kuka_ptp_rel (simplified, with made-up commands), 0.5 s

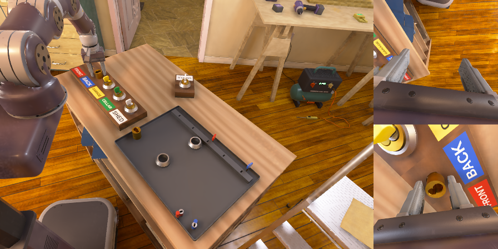R joints 0 87 -1 53 -1 41 -9, 586 -187 862, 0 -1 -100, -17 99 -1, 45. L joints -25 8 30 112 0 30 25, 346 59 1100, 0 0 -100, 0 100 0, 94. Torso joints 857. Base. Camera -358 -466 1555, 64 -13 -76, -11 -99 7

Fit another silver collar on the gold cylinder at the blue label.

R: PTP_REL {A1 0.11, A2 -4.09, A3 0.88, A4 3.74, A5 -0.01, A6 -0.53, A7 -0.10}
R: GRIP(45.3)
